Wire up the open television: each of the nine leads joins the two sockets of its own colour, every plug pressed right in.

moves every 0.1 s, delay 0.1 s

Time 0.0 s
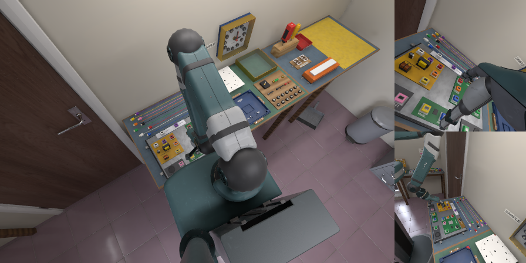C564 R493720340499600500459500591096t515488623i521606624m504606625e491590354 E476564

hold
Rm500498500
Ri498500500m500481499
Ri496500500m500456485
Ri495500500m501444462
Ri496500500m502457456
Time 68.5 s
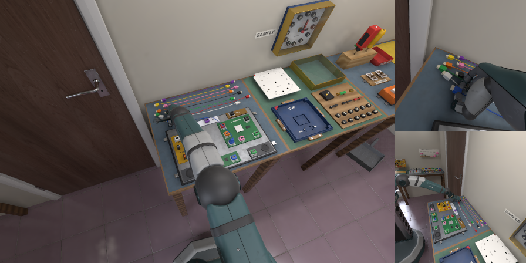C558 R465691382474597501499499600002t518534606i519558608m507544572e509605278 E577558

R501503499m500500497
hold
Rt503525483i506476482m500500497
R501501499
R501497499m500500497
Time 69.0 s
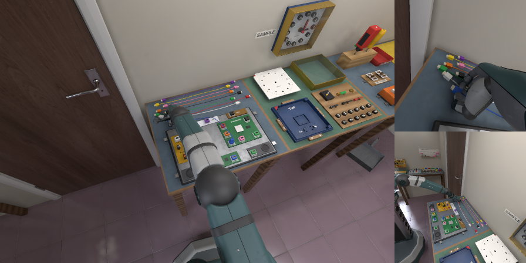C558 R465691382474597501498499600002t518534606i518558608m507544567e509605278 E577558

R502490499
R505480497501499499500t503524484i506477483m500500497
R510472492502496497500t502521487i505480486
R515467487504492494500t501517490i504483489m500500497
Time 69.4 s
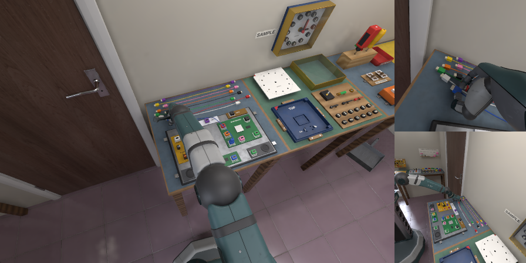C558 R466687381475597501498499600002t518534607i518558609m507544564e510600277 E577558

R519465481506489491500t501513493i503487492m500501498
R520468471509484487500t501514492i503486491
R521476460511479482500t501517490i503483489m500501500
R522483451513475478500t502519489i504481488
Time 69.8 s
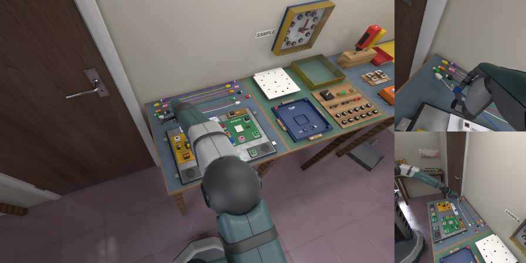C558 R474673374487599507481490598003t518534607i518558609m507545561e513578271 E577558

R523488446514473476500t502521487i504479485m500500501
R524491442515472474500t503523485i504477483
R524492441516472473500t504525483i505475481
R525493441517473472500
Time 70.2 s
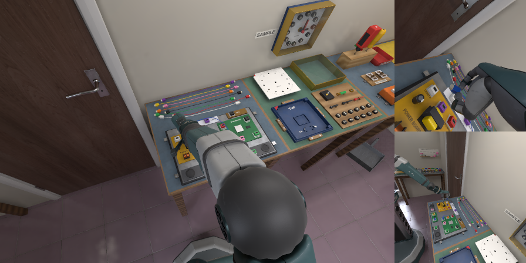C558 R485667352514595529442484580002t518534606i518558609m507545562e517558258 E577558

R525494443516474472500i506476481
R522495450514479475500
R517497464511485481500
R511499479506491488500
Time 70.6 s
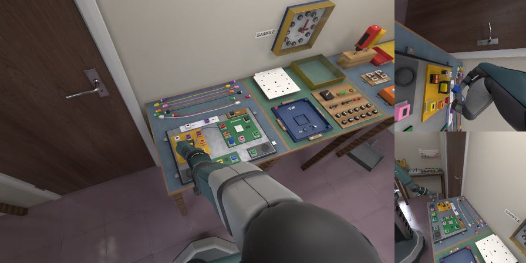C558 R496663330531575559414497550002t518534607i518558609m507545562e521546246 E577558

R505500492
Rt503522485i505479484
R500500501500500500500t502519489i504482488m500501499
R500500500t502515492i503485491m500501498
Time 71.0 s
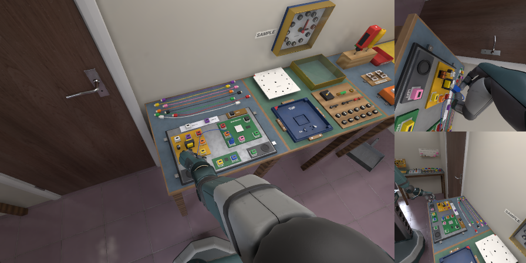C558 R499662325533568565410503543002t518534607i518558609m507545562e521544243 E577558

Rt502513493i503487492m500501499
hold
hold
Rm500499501
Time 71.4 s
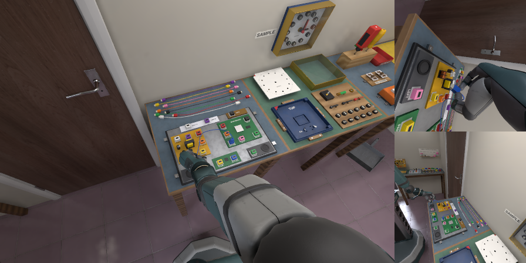C558 R499662325533568565410503543003t518534607i518558609m507546561e521544243 E577558

hold
hold
B505500496
B517500484
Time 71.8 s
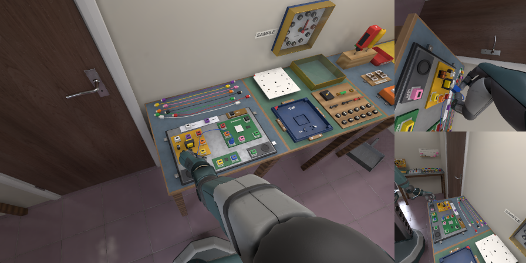C558 R499662325534568565410503543002t518534607i518558609m507545562e522544243 E577558

B531499468
R504500501 B540499459
B538499462
B526499474
